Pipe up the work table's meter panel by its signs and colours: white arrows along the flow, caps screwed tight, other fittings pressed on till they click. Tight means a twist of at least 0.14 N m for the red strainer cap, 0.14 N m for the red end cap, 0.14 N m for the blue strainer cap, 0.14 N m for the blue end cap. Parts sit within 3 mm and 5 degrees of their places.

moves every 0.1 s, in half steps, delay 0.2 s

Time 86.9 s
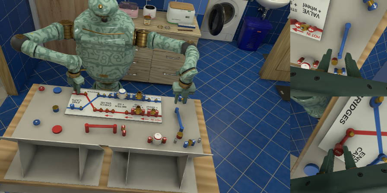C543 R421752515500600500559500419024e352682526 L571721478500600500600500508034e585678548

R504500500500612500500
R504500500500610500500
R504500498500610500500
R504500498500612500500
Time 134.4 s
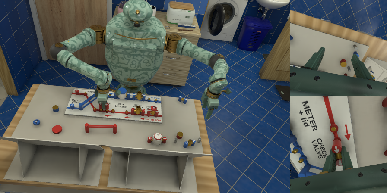C543 R466749483500600501496501400015e404684518 L604721463500600500503500400069e626684530

R500518500
R500518500
R500524500
R500524502
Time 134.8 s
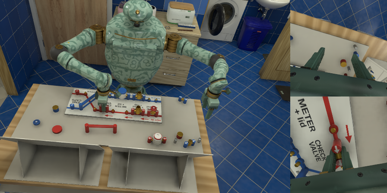C543 R466752483500600500497500400015e404685517 L604721463500600500503500400069e626684530

hold
hold
hold
R500512502
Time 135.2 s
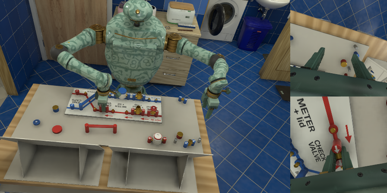C543 R466753483500600499497499400015e404685517 L604721463500600500503500400069e626684530

R500502502
R500498502
R500496502
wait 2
R500498502502500500513 L484504495
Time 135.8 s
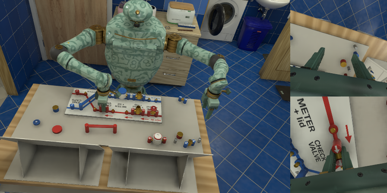C543 R466753483500600499497499400015e404685517 L604721463500600500503500400069e626684530

L464510487
L437516476
R500496500 L417522467
R500480500 L401526461
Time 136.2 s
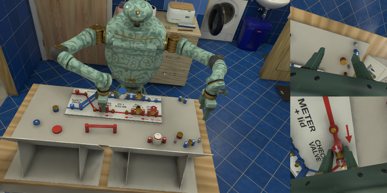C543 R466752483500600500497500400028e404685517 L597724460500600500504500400069e622685526

R496462500500502500500 L395528457
R476444497500506500500 L395528457
R450434492500508500540 L395528457
R421438484500514500540 L393528459
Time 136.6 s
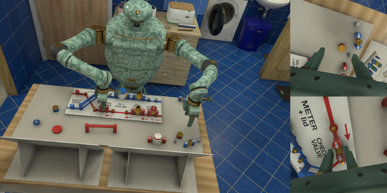C543 R464745483500600500495500400028e402681519 L575730451500600501503501400069e608687514

R401452479500518500524 L393528459
R393460477500520500500 L399530459
R391464475500520502500 L411532463
R393464477500520502500 L437530476
